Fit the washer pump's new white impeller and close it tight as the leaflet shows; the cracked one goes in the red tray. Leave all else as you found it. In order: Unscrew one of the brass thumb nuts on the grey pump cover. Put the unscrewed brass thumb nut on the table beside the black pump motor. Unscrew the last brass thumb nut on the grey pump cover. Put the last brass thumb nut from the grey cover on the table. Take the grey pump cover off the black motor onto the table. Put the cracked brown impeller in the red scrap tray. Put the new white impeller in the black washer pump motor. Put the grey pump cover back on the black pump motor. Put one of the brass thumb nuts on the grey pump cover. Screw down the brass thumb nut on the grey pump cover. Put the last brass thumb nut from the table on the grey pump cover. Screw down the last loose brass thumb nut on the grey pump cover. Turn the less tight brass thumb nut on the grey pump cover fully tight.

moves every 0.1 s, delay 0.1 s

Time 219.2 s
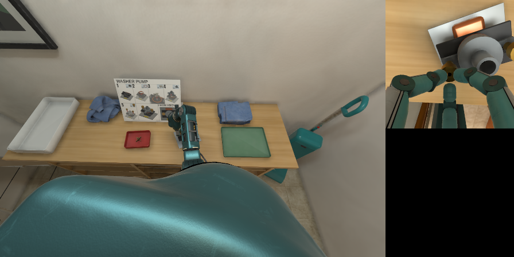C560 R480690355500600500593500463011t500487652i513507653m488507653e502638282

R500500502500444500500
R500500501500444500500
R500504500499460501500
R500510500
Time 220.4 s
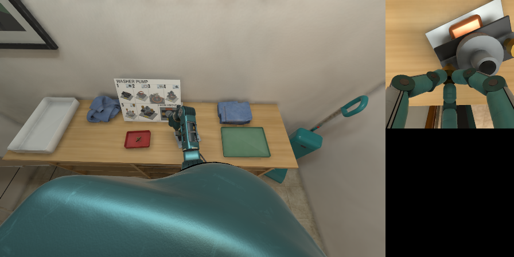C560 R480692356500600500577500436010t500487652i511506651m488507652e502638282

R499505500501541500500i502501502
R499499500501520500500
R500496500500492500500
R500497500500465500500
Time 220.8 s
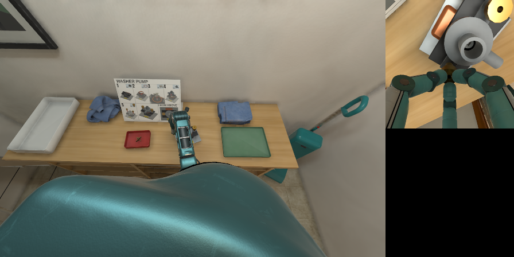C560 R480691355500600499542499409010t500487652i512507653m489507653e500640275

R500498500501449500500i500500499m500500499
R500498501501444501500
R501499501500443501500
R501500502500444501500
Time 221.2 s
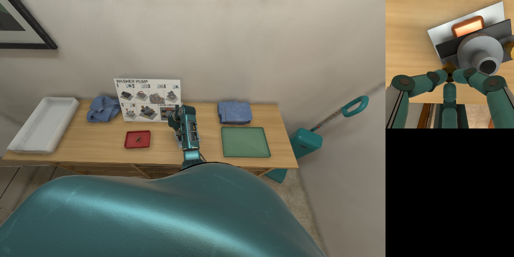C560 R480690355500600500592499461010t500487652i512507652m489507653e502638281

R500500502500444501500
R500499501500444500500
R500503500500458500500
R499510500500480500500
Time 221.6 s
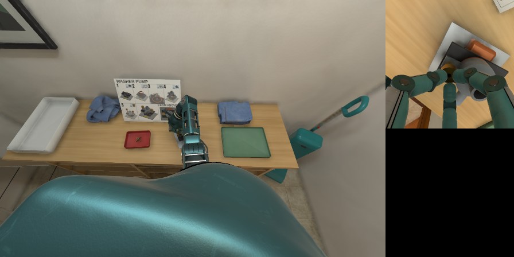C560 R481691355500600500595500532010t500487652i512507652m489507652e502629294

R500511500500510500500
R500509499500537500500i500500501
R501509499499552500500
R500509500499557500500
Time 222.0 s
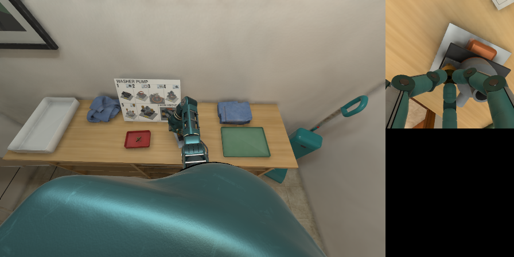C560 R480692356500600501599500516010t500487652i511507652m489506651e502630295

R500509499499558500500
R500509499500558501500i501501502m500500502
R500509499500557501500i502501502
R500509499500556500500
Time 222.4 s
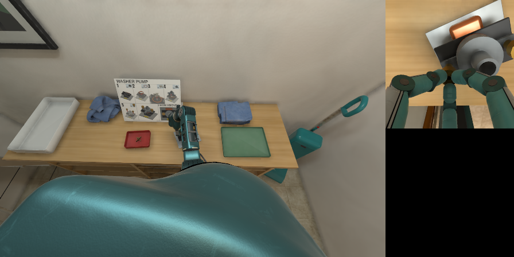C560 R480692356500600500579500438009t500487652i510506652m488507652e502638282

R499506499500543500500
R499499500501522500500i503502502
R500496500501495500500m498501502
R500497500500467500500
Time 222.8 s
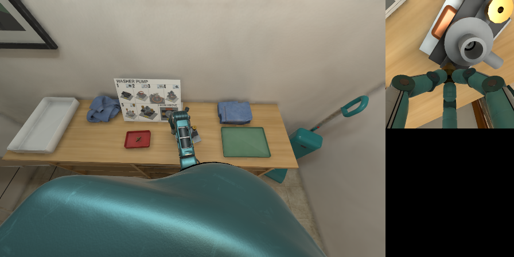C560 R481691355500600499542499409010t500487652i512507653m489506653e500640275

R500498500500450500500i500500499m500500499
R500498500501445501500i499499499
R500499501501444501500
R500499502500444501500
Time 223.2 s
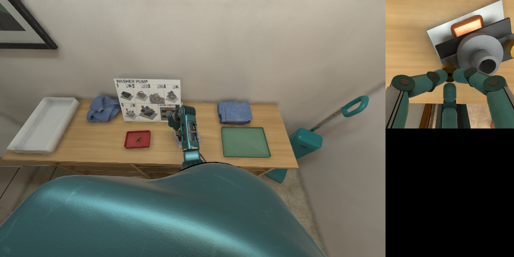C560 R480691355500600500591500458011t500487652i512507653m489507653e502638281

R500500502500443500500
R501500501500444500500
R500503500499456500500
R500509500499478500500
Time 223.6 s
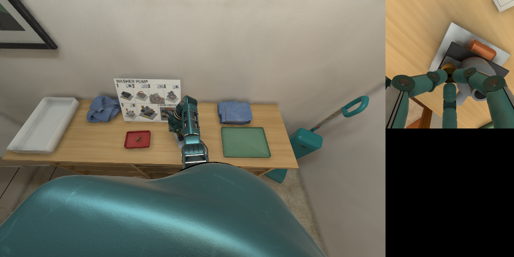C560 R480691355500600501593500538010t500487652i512507653m489507652e503630294

R500511500500507500500
R500510499500535500500
R501509499499551500500
R500509499499557500500
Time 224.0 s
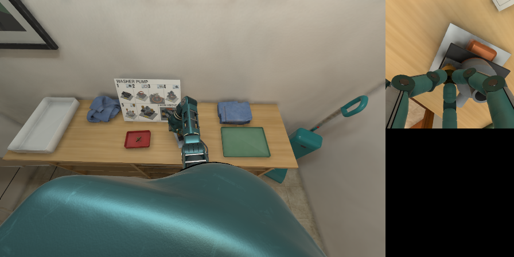C560 R480692357500600501598500518010t500486652i511506652m489507652e502629296

R500509499499558500500
R500509499500558500500m500500501
R500509499500557500500i502501502m500500502
R500509499500556501500
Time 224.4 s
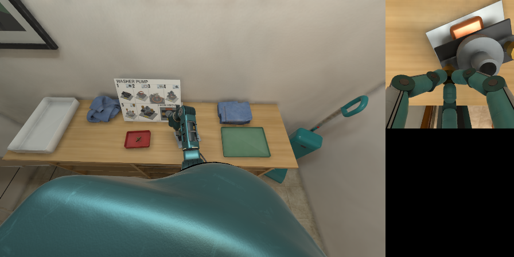C560 R480692356501600500580499440009t500487652i511506651m489507651e502638283

R499509499501545501500
R499509500501524500500i503502502
Rm499501502
R500509501500502500500
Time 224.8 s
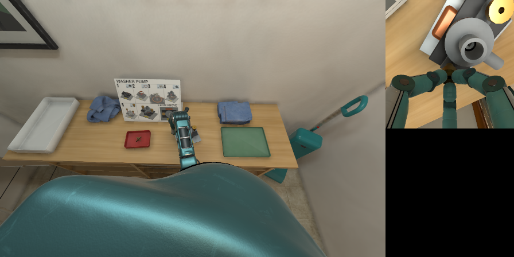C560 R480692356500600500540500409009t500487652i511506652m489506652e500640276

Rm498501502
R500506500i503502502
R500500500
R500496500500490500500
R500496500500469500500i503502502
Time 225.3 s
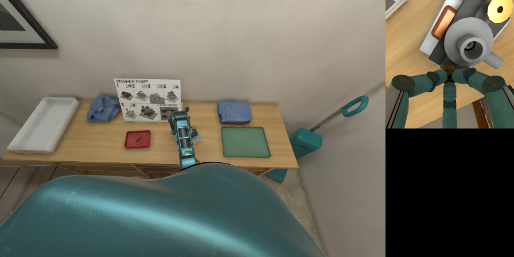C560 R481691355500600499541499409010t500487652i512507653m489506653e500640275

R500497500500452500500i501500500
R500499500501445501500i499499499m500500499
R500499501501444501500
R501500502500444500500i498499499m501500499
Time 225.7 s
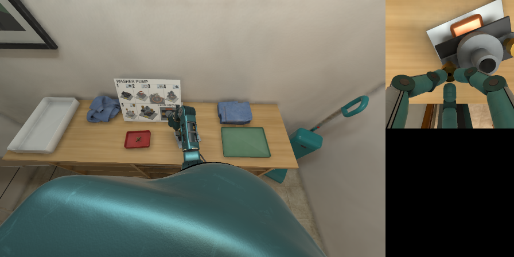C560 R480691355500600500590500457012t500487652i513508653m488507653e502638281

R500500502500443500500
R500500501500444501500
R500502501500454501500
R500508500499476500500
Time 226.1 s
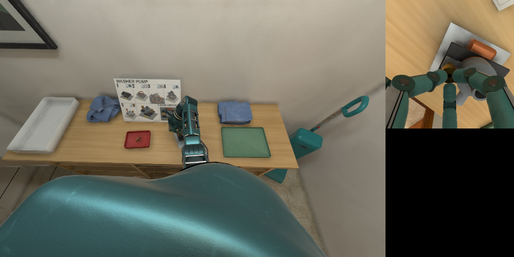C560 R480691355500600501596500528011t500487652i512507653m488507653e503630294

R500511500499503500500
R500510499500532499500
R501510499500550499500
R501510499499557500500
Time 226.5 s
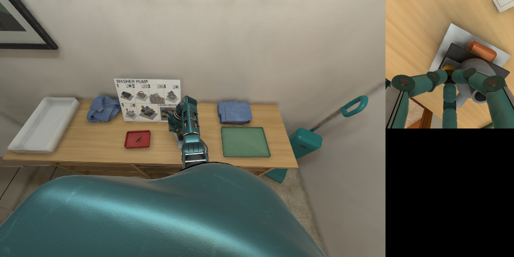C560 R480692356500600501596500529010t500487652i511506652m488507652e502629296

R500509499499558501500
R500509499500558501500i501501501
R500509499500557500500
R500509499500556500500
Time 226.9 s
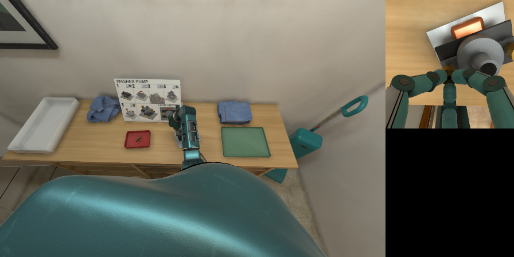C560 R480692356500600500587500450010t500486652i511506652m488507652e502638282

R499506499501547500500
R499500500501526500500i502501502m500500502
R499496500500501500500
R500496500500473500500i502501501
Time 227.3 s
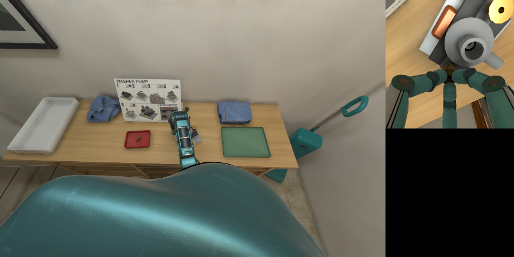C560 R481691355500600499542499409010t500487652i512507653m489506653e500640275

R501497500501453501500
R501498500501445501500i499500499m500500499
R500499501501443501500
R500500502500443500500
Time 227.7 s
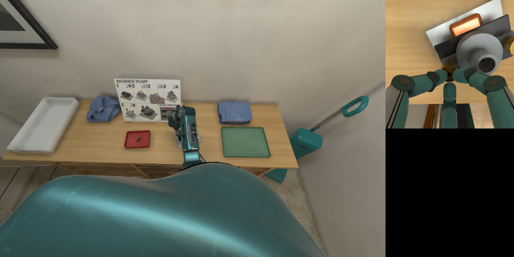C560 R480691355500600500589500455011t500487652i512507653m489507653e502638280

R500500502500444500500
R500499502500444500500
R500502501499452501500
R500508500499474501500
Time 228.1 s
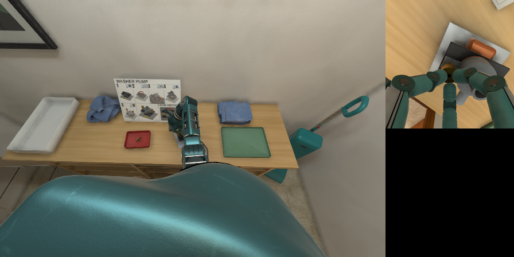C560 R481691355500600501597499526010t500487652i512507652m488507653e503630293

R500511499500501500500
R500510499500529499500
R501509499499549499500
R501509499499557500500
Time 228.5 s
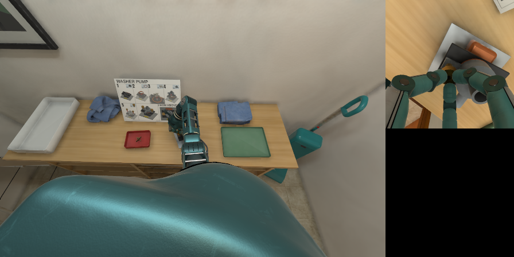C560 R480692356500600501595500531010t500487652i511507652m489507652e502629297

R500509499500558501500
R500509499500557501500i501501501
R500509499500557500500i501501502m499500502
R500509499500556500500
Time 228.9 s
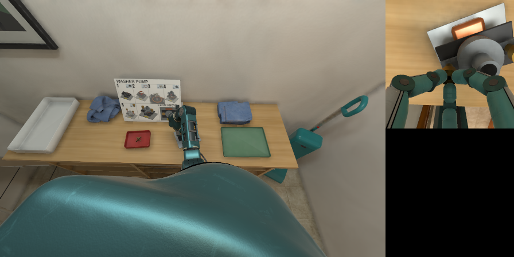C560 R480692356500600500582500443010t500487652i511506651m489507651e502637283

R499507499500549500500
R499501499501529500500i502501502
R499496500501504500500
R500496500500475501500
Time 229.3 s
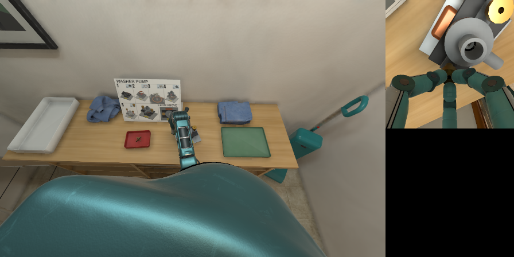C560 R481691355500600500541499409009t500487652i511506653m489506653e500640275

R501497500500454501500
R501499500501445500500i500500499m500500499
R500499501501444500500
R500499502500444501500
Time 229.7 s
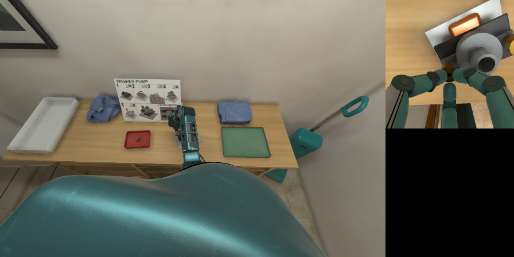C560 R480691355501600500588499453011t500487652i512507653m488507653e502638280

R500500502500444501500
R500500502500443500500
R500501501500450500500
R500507500499472500500
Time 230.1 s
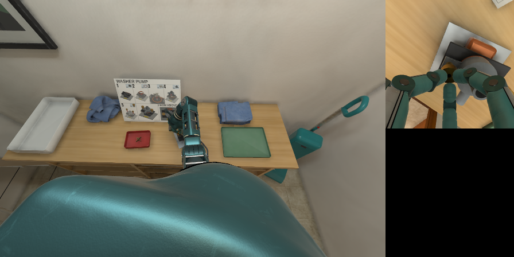C560 R480691355500600501594500533010t500487652i512507653m488507652e503630293

R500511499499498500500
R500509499500526500500
R501509499500547500500m500500501
R500509499499556500500
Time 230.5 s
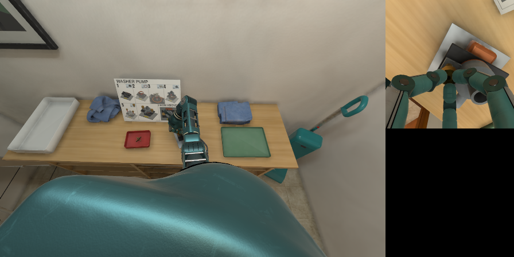C560 R480692356500600501597500524010t500486652i511507652m488507652e502629297

R500509499499558500500
R500509499500558500500
R500509499500558501500i501500502m500500502
R500509499500556501500
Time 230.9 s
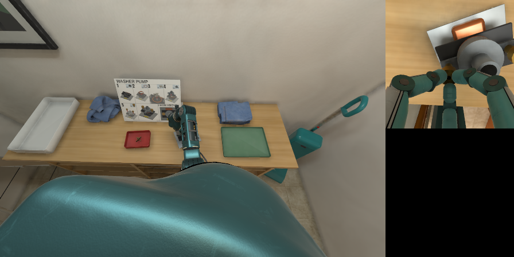C560 R480692356501600500589499454010t500486652i511506652m488507652e502637283

R499509499500550500500
R499509500501531500500
hold
Ri502501501
